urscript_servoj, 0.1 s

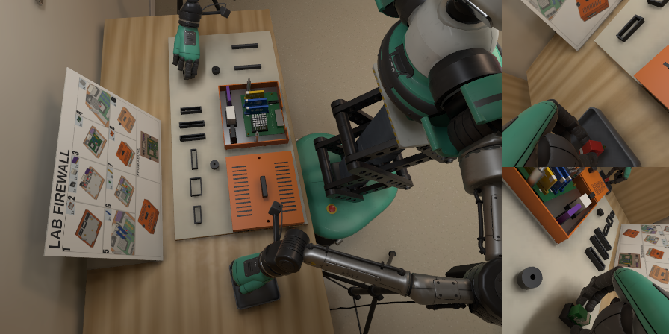R joints 87 45 -93 62 126 -55 -95, 631 -232 40, 30 0 -95, -1 100 0, 24, tips 15 27 125, 23 66 125, 6 66 125, -10 40 66, -21 39 60. L joints 106 77 -115 103 64 -54 34, 504 408 43, -18 17 -97, -98 -2 18, 1, tips 15 -36 125, 16 -58 126, 7 -45 63, -10 -43 56, -22 -41 51. Torso joints 233. Base. Camera 545 455 850, -8 -38 -92, -99 13 4
servoj([1.5169, 0.7790, -1.6213, 1.0789, 2.1989, -0.9650, -1.6573]) # right
rq_move(191) # right
set_thumb([0.015, 0.027, 0.125]) # right
set_index([0.023, 0.066, 0.125]) # right
set_middle([0.006, 0.066, 0.125]) # right
set_ring([-0.010, 0.040, 0.066]) # right
set_little([-0.021, 0.039, 0.060]) # right
servoj([1.8525, 1.3443, -2.0113, 1.8048, 1.1113, -0.9508, 0.5955]) # left
rq_move(253) # left
set_thumb([0.015, -0.036, 0.125]) # left
set_index([0.016, -0.058, 0.126]) # left
set_middle([0.007, -0.045, 0.063]) # left
set_ring([-0.010, -0.043, 0.056]) # left
set_little([-0.022, -0.041, 0.051]) # left
set_torso([0.233])
set_base([0.000, 0.000, 0.0000])

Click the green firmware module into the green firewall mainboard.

rq_move(190) # right
set_thumb([0.016, 0.027, 0.124]) # right
set_index([0.024, 0.067, 0.126]) # right
set_middle([0.006, 0.067, 0.125]) # right
set_little([-0.021, 0.039, 0.059]) # right
servoj([1.8321, 1.3382, -2.0171, 1.7978, 1.0945, -0.9280, 0.6109]) # left
rq_move(255) # left
set_thumb([0.020, -0.067, 0.111]) # left
set_index([0.022, -0.027, 0.110]) # left
set_ring([-0.011, -0.043, 0.056]) # left
set_little([-0.021, -0.041, 0.051]) # left
